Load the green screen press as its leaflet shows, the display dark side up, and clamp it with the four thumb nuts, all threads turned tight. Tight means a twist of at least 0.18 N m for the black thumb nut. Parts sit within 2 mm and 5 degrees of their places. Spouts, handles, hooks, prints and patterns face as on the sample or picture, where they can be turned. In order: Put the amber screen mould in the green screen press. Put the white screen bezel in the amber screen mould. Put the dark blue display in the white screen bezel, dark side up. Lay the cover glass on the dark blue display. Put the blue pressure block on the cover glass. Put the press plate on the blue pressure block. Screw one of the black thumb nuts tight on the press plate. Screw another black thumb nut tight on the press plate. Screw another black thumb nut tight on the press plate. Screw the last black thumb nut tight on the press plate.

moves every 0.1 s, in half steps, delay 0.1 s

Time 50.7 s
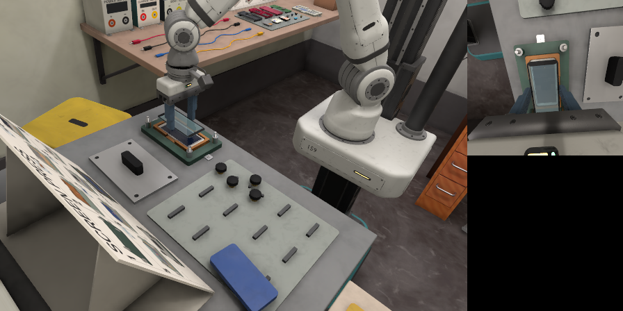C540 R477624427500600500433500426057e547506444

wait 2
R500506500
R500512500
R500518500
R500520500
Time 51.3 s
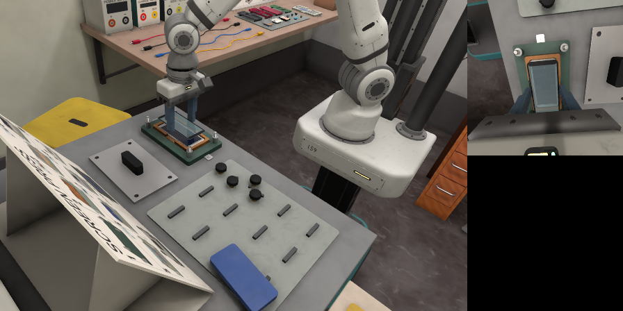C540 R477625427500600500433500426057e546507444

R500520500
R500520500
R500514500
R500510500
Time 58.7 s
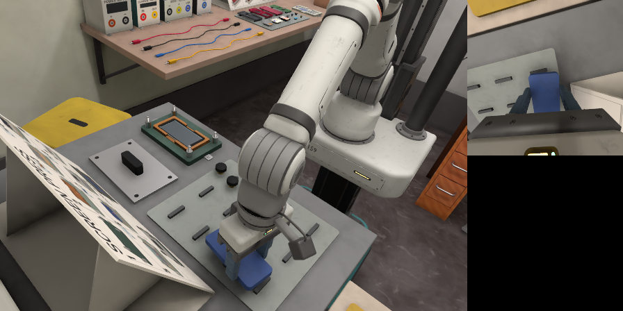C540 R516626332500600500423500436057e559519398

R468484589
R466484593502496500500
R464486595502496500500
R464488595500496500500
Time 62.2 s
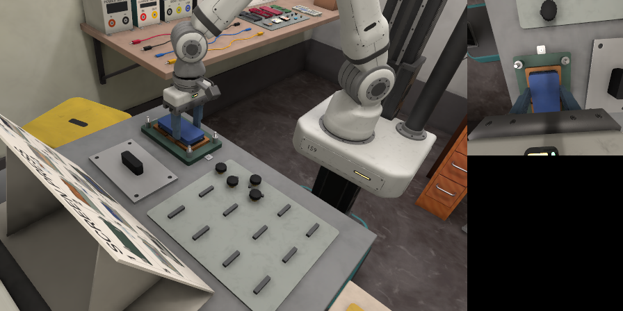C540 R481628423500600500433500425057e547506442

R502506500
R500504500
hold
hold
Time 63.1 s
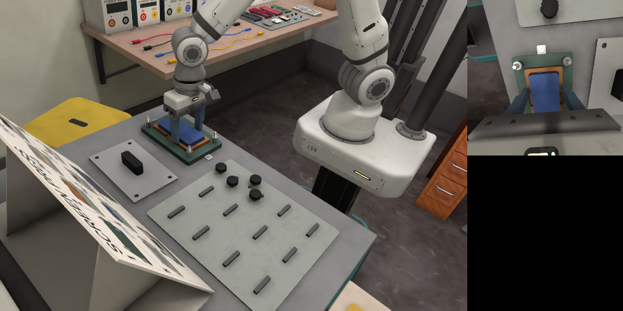C540 R481630423500600500433500425067e546507442

R500492500
R500490500
R500488500
R500484498
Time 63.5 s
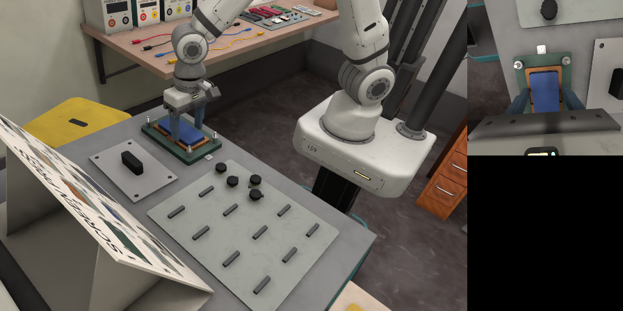C540 R481628423500600500433500425067e547506442

R493484493
R485486485500500500465
R473490472
R462492459500502500500
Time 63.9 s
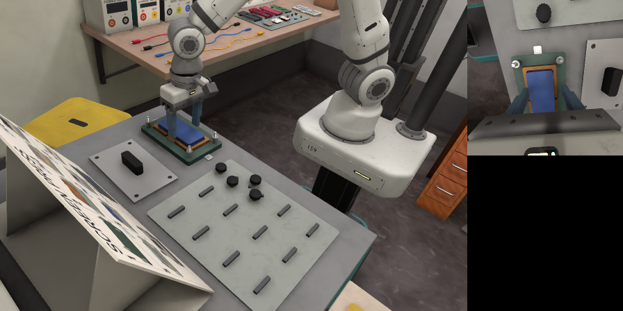C540 R479625421500600500433500425065e548506442

R449494448
R439496439
R434498433498502500500
R436500433
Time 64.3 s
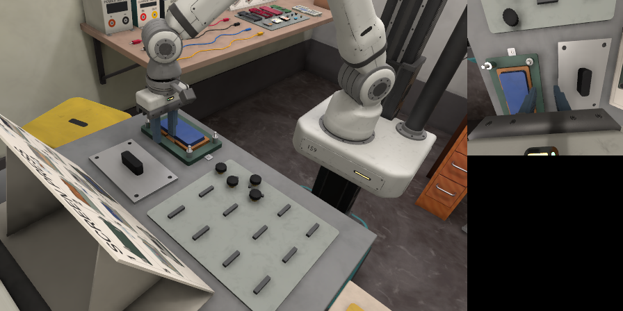C540 R467623409500600500433500426032e541511436

R445502443500502500500
R454504452
R467506465
R476506476
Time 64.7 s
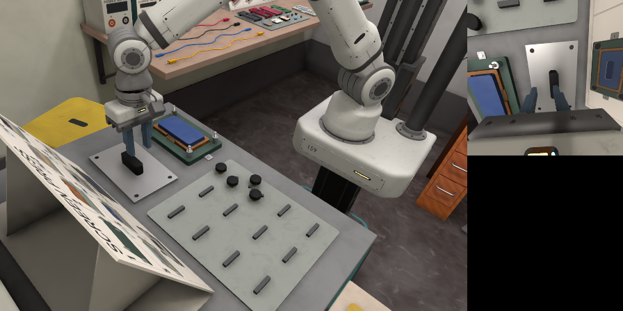C540 R456624397501600500432500427032e532520429

R487506485
R493506493
R498504498
hold
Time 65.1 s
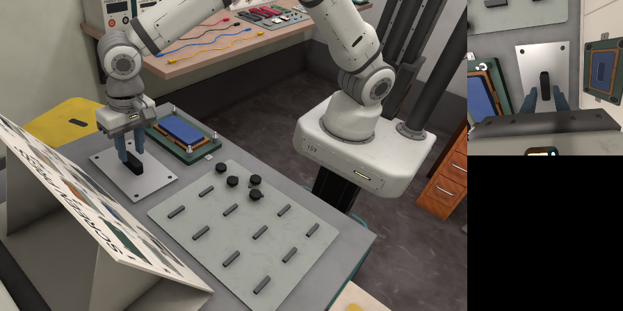C540 R454626394500600500432500427032e529524427

R500500500
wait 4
R500504500500502500500
R500512500
R500518500
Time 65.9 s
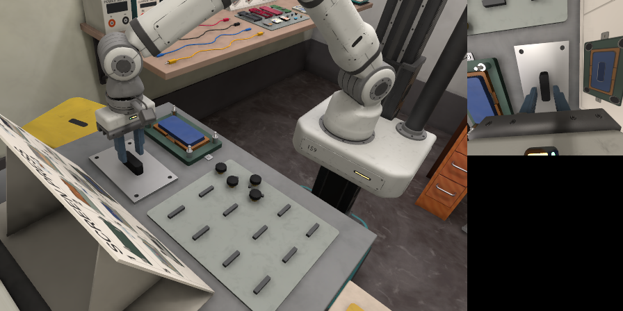C540 R453626394500600500431500428032e529524427

R500520500
R500520500
R500518500
R502514500
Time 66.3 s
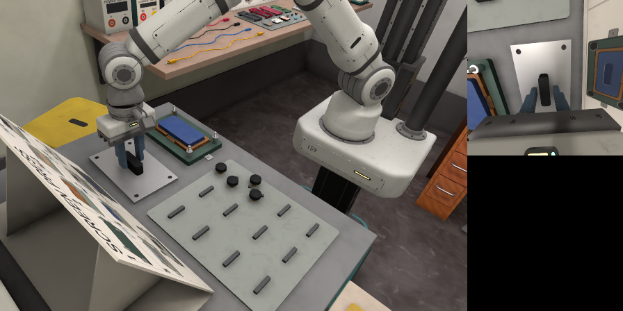C540 R453631394500600500431500428032e527526426

R502508500
hold
hold
R500500500500500500477
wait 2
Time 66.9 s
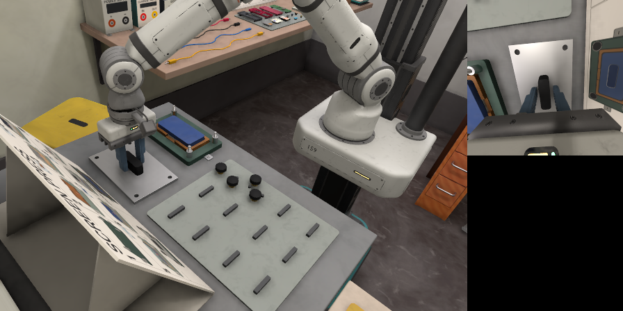C540 R454632394500600500431500428032e527526426

hold
hold
hold
hold
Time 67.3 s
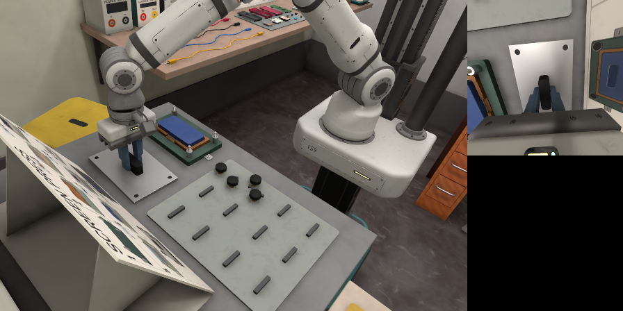C540 R454632394500600500431500428020e527526426

hold
R500490500
R500482500
R500466500
R500456502
R505448510
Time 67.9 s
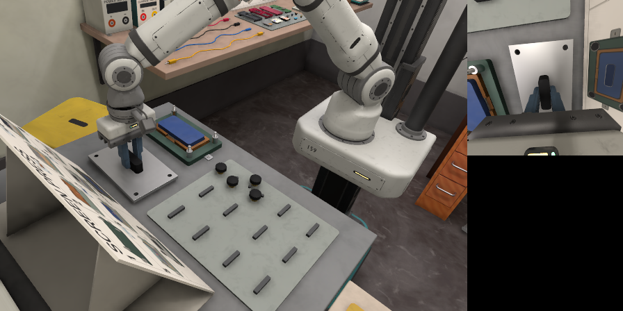C540 R454630394501600500431500428020e528525426

R514446519
R525450532
R534458545500498500500
R543468560
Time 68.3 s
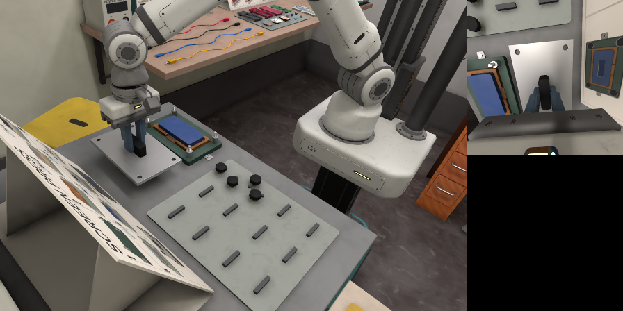C540 R456620397500600500431500427020e533519429

R552476572500498500500
R557484575
R555490576500498500500
R548498568
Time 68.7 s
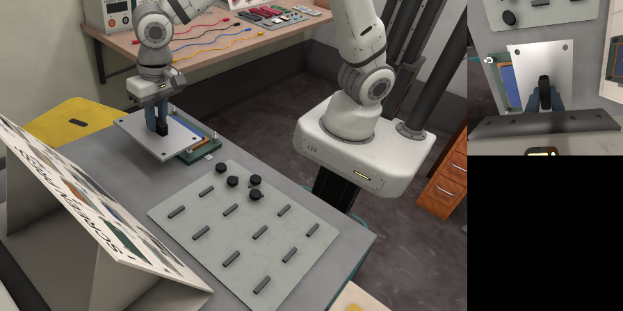C540 R467616412500600500432500426020e543510438

R541502555
R530504540
R521504528
R512502517
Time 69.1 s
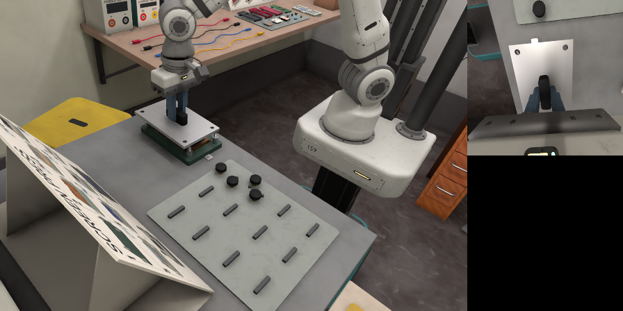C540 R475617425500600500433500426020e549505444

R509500509
R502498504
hold
hold
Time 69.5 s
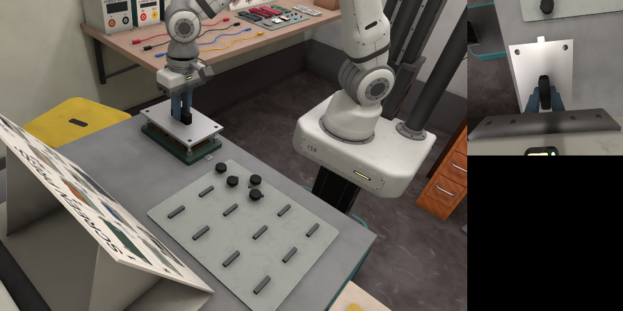C540 R477619427500600500433500426020e550505445

R502494500
hold
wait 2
R500500500500498500500
R500504500
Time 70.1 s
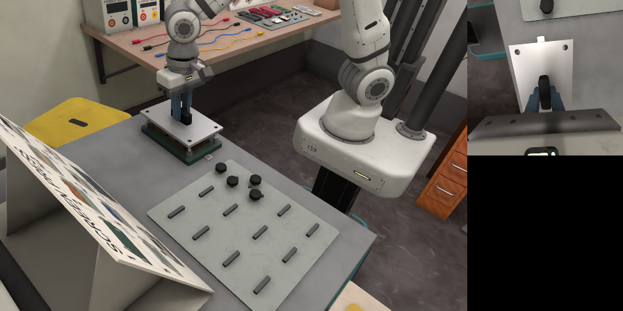C540 R477619427500600500433500426020e550505445

R500506500
R502504500
R502504500
R502506500
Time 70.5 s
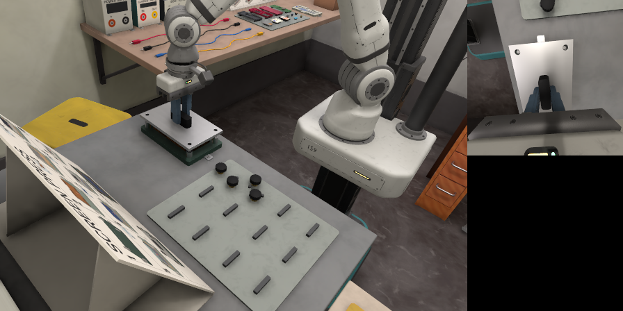C540 R477622427500600500433500425020e548505444

R500506500
R500504500
R500502500
R502502500
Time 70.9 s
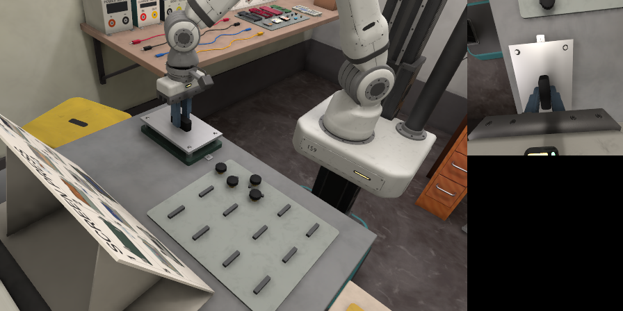C540 R477624427500600500433500426020e547506444

hold
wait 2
R500500502500500500510
R500498500500500500509
R500496500
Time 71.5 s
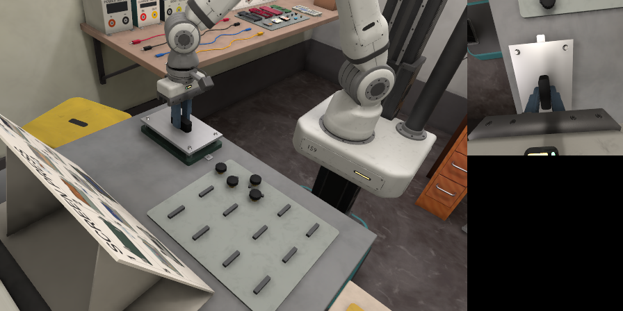C540 R477625427500600500433500425020e547506444

hold
R500494502
R500490502
R502484500
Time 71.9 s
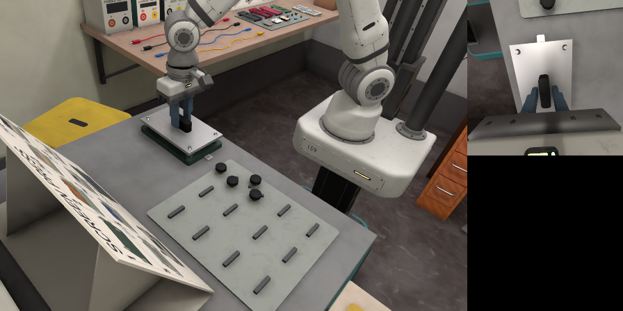C540 R477623427500600500433500425029e547506444

R502480500
R500478500
R500478500
R504480496500492500500
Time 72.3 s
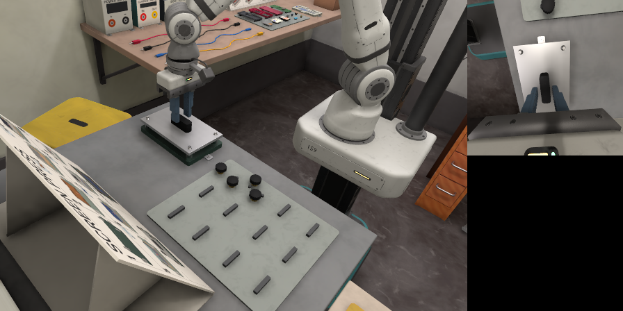C540 R477619427500600500433500425029e549505444

R507482491500482500509
R513486485500466500500
R520490476500452500500
R527496468500436500500
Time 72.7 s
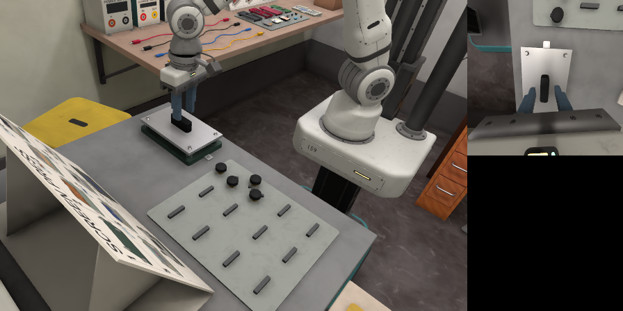C540 R479616425500600500449500414038e552503444

R531500463500424500500
R535502461500416500500
R537506459500412500500
R536510457500410500500
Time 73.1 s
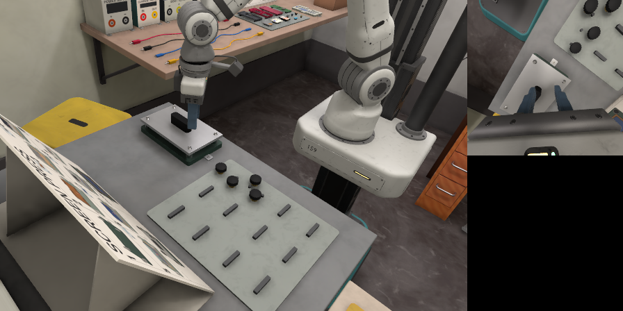C540 R487616417500600500505500400038e556502442

R536514457500408498500
R538516457500408498500
R539518459500408500500
R537520459500412500500
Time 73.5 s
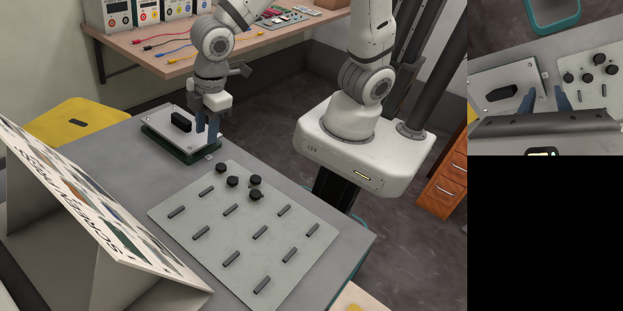C540 R495619407500600500568500427038e559501438

R535520461500416500500
R527518466498428500500
R524516474500442500500
R518514480500456500500
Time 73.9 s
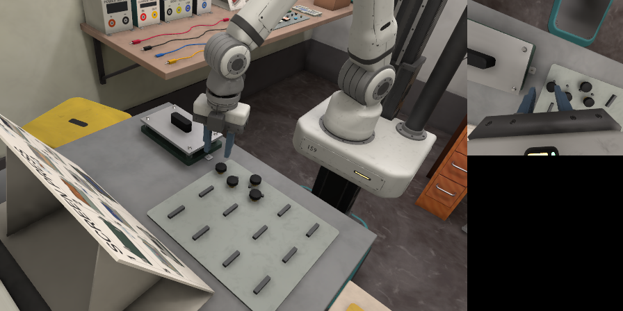C540 R502623399500600500597500477038e560501435

R513512485500468500500
R507508491500482500500
R504504496500492500500
hold
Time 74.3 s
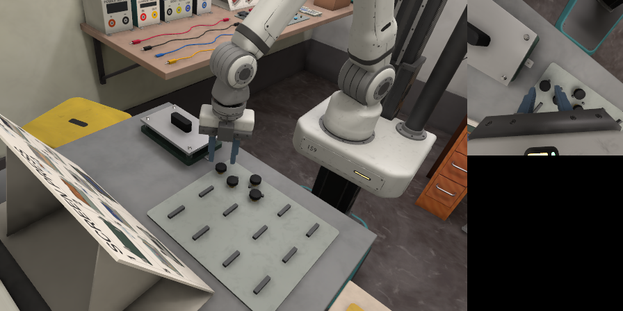C540 R504626396500600500600500497038e560502433

hold
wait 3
R500504502
R498512502
R498518502
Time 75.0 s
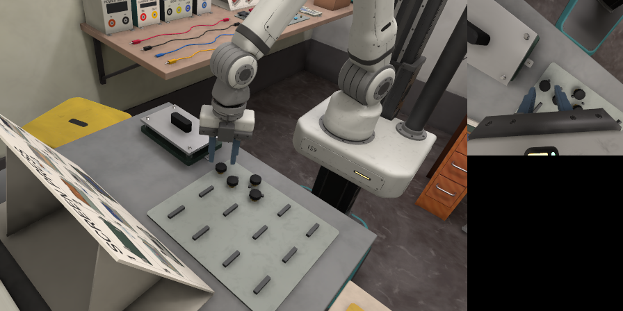C540 R504626397500600500600500498038e560502432

R500520502
R502518500
R500518500
R500514500
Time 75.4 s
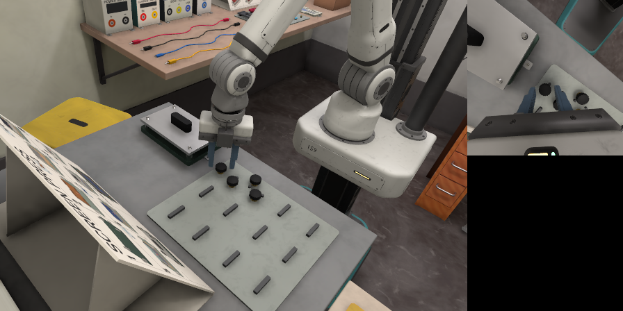C540 R504630397500600500600500498038e558503431

R500508500
hold
R500500500498498498500
R500500500498498498481
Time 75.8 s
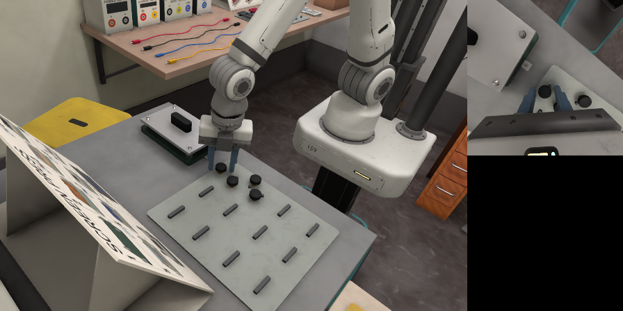C540 R504632397500600500600500498038e557504430

R500500500500500500500
hold
hold
hold
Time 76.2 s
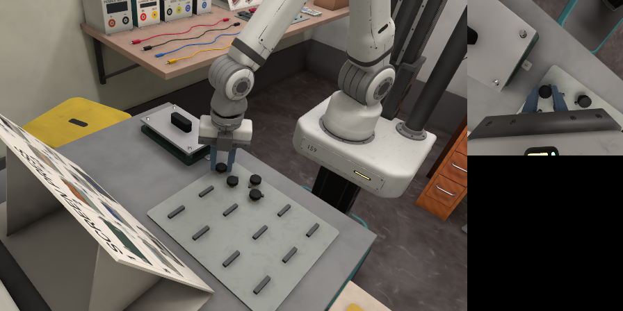C540 R504632397500600500600500498026e556504430

hold
hold
R500500500500500500504
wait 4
R500496500
R500492500
R500486500
R498482500
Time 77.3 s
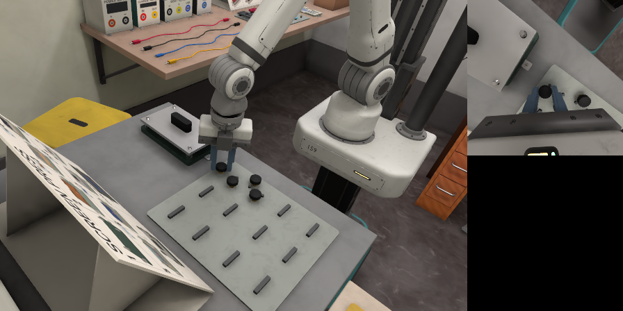C540 R504632397500600500600500498026e557504431

R496480502500494500500
R494478505500484500500
R489478507500468500500
R483478508500456500500
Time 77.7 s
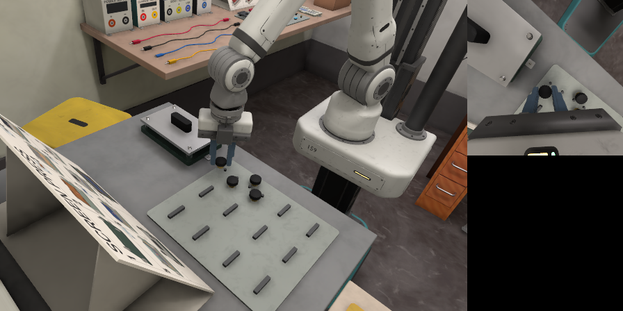C540 R504627397500600500600500504026e559503432

R477476510500442500500
R473476514500430500500
R471480517500422500500
R469482515500418502500
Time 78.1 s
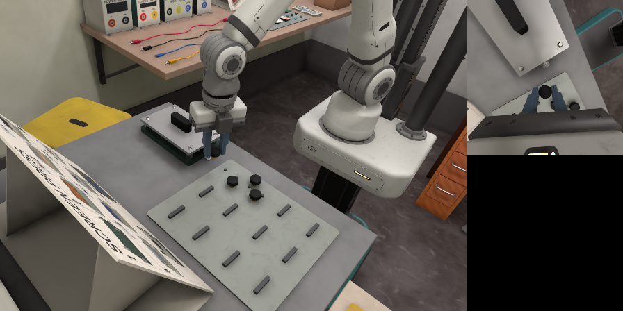C540 R499622399500600500589500545026e559502434

R467484515500416502500
R467486515502416500500
R469492517502418500500
R471496515500422500500
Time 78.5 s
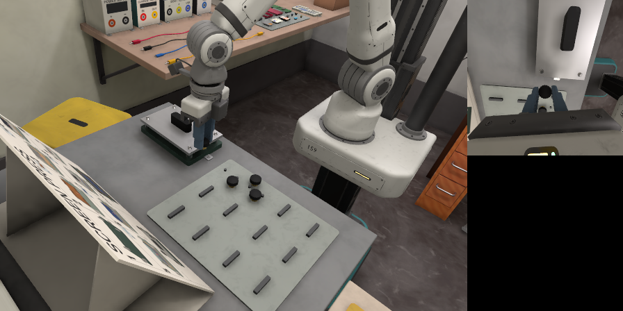C540 R492619403500600500546500589026e557503436

R475500512500434500500
R479504510500446500500
R485506507500460500500
R490506505500472500500
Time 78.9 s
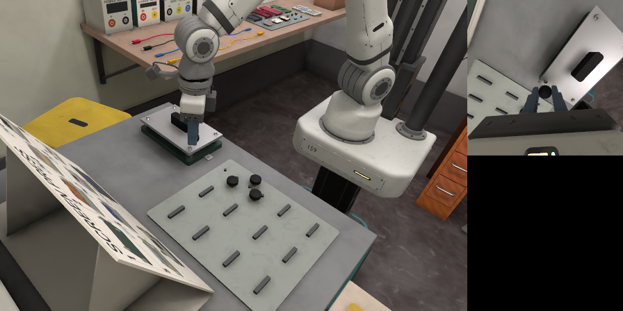C540 R486619405500600500497500600026e553504436

R494504503500482502500
R496502502500490502500
hold
hold
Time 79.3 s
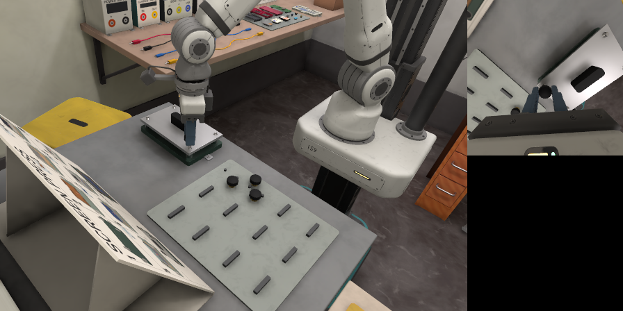C540 R484620406499600500481500598026e552505436

hold
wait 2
R502504500
R502508498500500498500
R502510498
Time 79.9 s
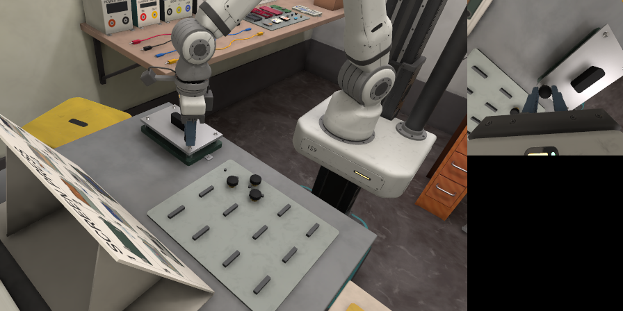C540 R485621406500600500481500598026e552505436

R500510500
R500508500
R500506500498504500500
R500504500498522500500
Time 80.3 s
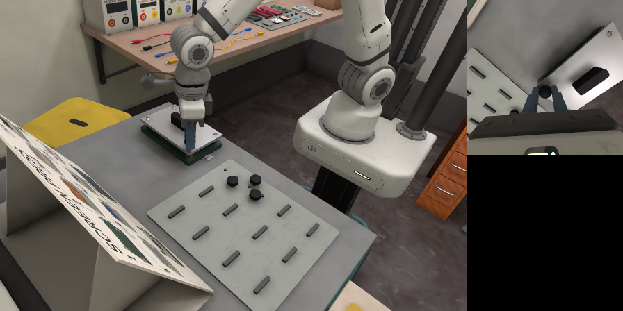C540 R485623406501600500481500598026e551506435

R502502502500548502500
R502502502500576500500
R502502500500598500500
R502502500500610500500
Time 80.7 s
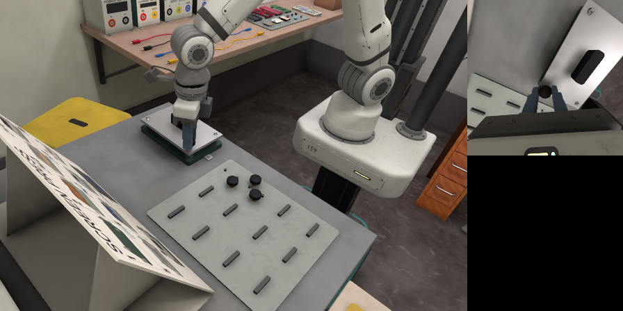C540 R485623406500600500524500597026e551506435

R500502500498612500500
R500502500500612500500
R500502500500612500500
R500502500500610500500
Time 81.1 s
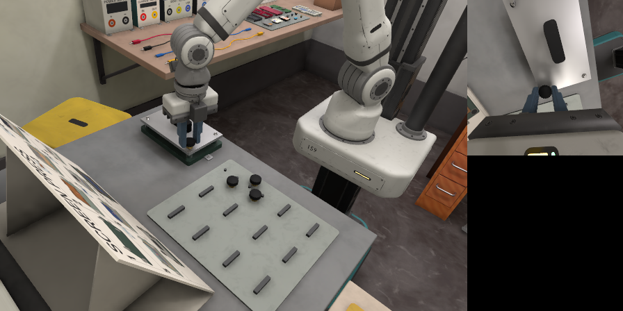C540 R485623406500600500588500547026e551506435

R500502500500610500500
R500502500500612502500
R500502500500612502500
R500502500500612500500
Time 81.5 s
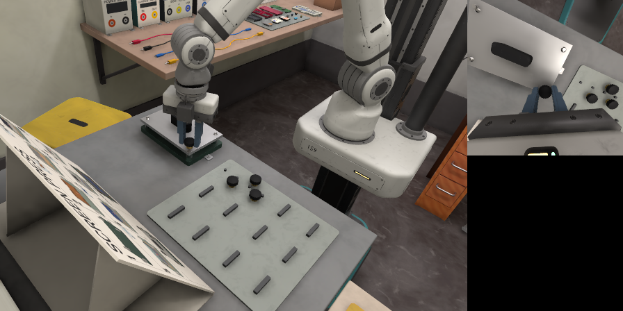C540 R485623406500600500594500467026e551506435

R500502500500610500500
R500502500500610502500
R498502500500610500500
R498502500500612500500
